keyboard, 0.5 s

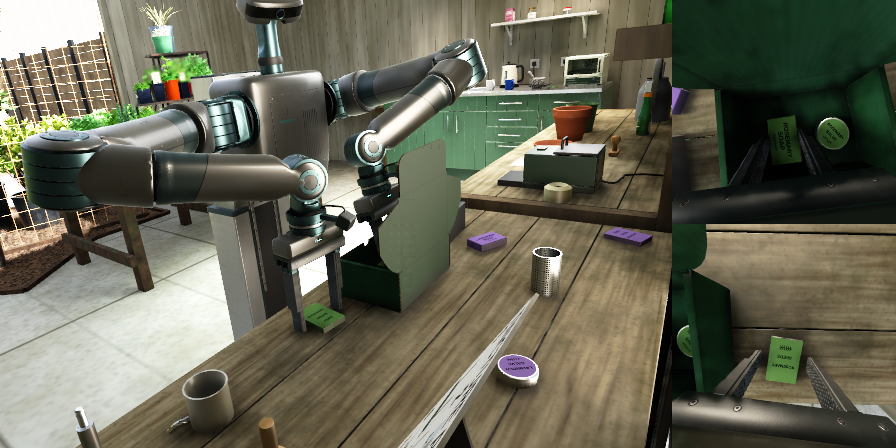R -73 433 724, 0 100 0, -70 0 -71, 82. L 98 425 886, 21 96 -16, -60 0 -80, 51. Base. Camera 449, -3 34 94, 100 9 0

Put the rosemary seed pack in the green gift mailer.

L> z12
